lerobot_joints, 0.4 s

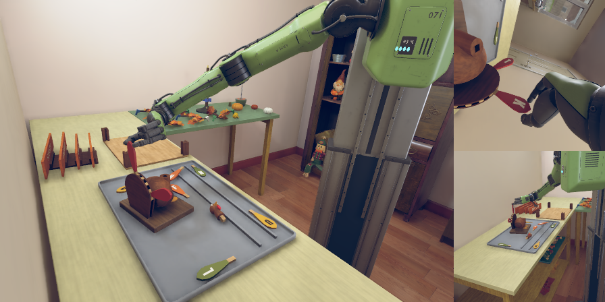R joints -16 61 34 78 -17, 365 -642 233, 93 -29 -21, 33 93 16, 17, tips 14 25 124, 15 69 126, 6 44 73, -10 40 66. Torso joints 831. Base. Camera 901 -168 495, -87 -32 -37, -37 93 6
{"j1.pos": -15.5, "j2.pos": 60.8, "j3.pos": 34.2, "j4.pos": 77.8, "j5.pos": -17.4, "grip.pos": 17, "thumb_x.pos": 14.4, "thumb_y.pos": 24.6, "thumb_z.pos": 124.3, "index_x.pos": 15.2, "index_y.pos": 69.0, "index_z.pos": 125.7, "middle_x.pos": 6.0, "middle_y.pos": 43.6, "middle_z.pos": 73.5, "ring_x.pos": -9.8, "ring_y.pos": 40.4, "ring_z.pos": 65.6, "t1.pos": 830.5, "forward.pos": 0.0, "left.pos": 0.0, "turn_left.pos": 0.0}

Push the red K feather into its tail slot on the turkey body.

{"j1.pos": -10.0, "j2.pos": 59.0, "j3.pos": 27.4, "j4.pos": 85.5, "j5.pos": -21.4, "grip.pos": 6, "thumb_x.pos": 14.9, "thumb_y.pos": 28.6, "thumb_z.pos": 124.0, "index_x.pos": 15.4, "index_y.pos": 61.6, "index_z.pos": 125.3, "middle_x.pos": 6.9, "middle_y.pos": 43.7, "middle_z.pos": 74.1, "ring_x.pos": -9.7, "ring_y.pos": 39.5, "ring_z.pos": 66.1, "t1.pos": 830.5, "forward.pos": 0.0, "left.pos": 0.0, "turn_left.pos": 0.0}
